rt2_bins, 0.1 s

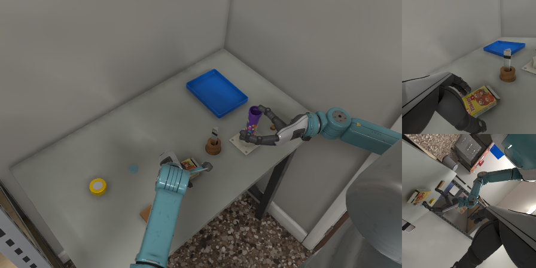R 474 -185 212, 94 34 0, -34 93 13, 96, tips 15 -17 120, 21 111 122, 4 111 123. L 549 -3 47, -9 -37 -93, -99 16 3, 73, tips 15 -3 124, 21 -90 125, 4 -90 125. Base. Camera 144 357 940, 42 -44 -79, -67 -74 6

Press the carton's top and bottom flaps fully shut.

0 128 128 128 128 128 128 0 128 128 128 128 128 128 128 128 128 130 121 128 117 127 129 62 128 128 128 128 128 128 128 128 128 128 128 128
